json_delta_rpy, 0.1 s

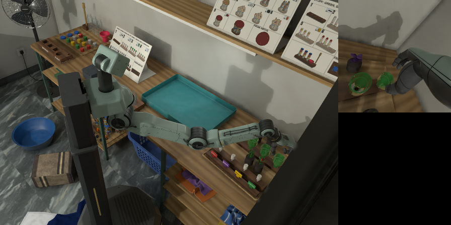R 873 -323 149, 11 -3 -99, 96 -26 11, 70, tips 20 12 149, 31 101 150, 8 101 150, -13 49 80. Base. Camera -116 -1086 1400, 28 68 -68, 93 -36 3

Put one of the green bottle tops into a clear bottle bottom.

{"arm": {"position": {"x": 0.1, "y": -0.4, "z": -14.2}}}
